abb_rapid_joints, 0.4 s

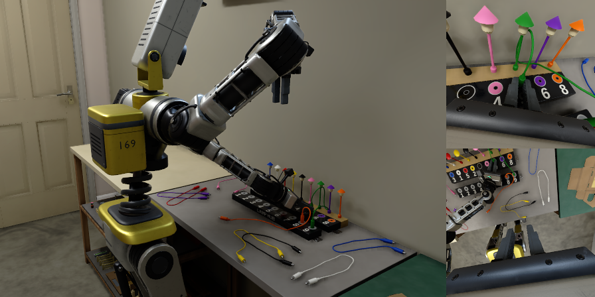R joints 153 46 -119 105 -46 100 -128, 343 -213 472, 0 0 -100, 0 -100 0, 25. L joints 59 -3 -101 57 -4 -42 92, 586 -109 41, 81 -30 -50, -36 -93 -1, 11. Torso joints 473. Base. Camera -415 -1078 643, 53 81 -27, 84 -55 -1
T_ROB_R: MoveAbsJ [153.0,46.2,-118.7,105.2,-45.9,100.0,-128.2], vmax, fine, tool0;
T_ROB_R: g_MoveTo 24.9;
T_ROB_L: MoveAbsJ [58.8,-2.9,-101.5,56.7,-3.7,-42.2,92.4], vmax, fine, tool0;
T_ROB_L: g_MoveTo 10.6;
Set_torso [472.7];
Set_base [0.0,0.0,0.0];

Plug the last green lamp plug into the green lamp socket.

T_ROB_R: MoveAbsJ [153.0,46.3,-118.7,105.2,-46.0,99.9,-128.2], vmax, fine, tool0;
T_ROB_L: MoveAbsJ [58.7,-3.1,-101.5,56.3,-3.6,-42.0,92.3], vmax, fine, tool0;
T_ROB_L: g_MoveTo 24.6;
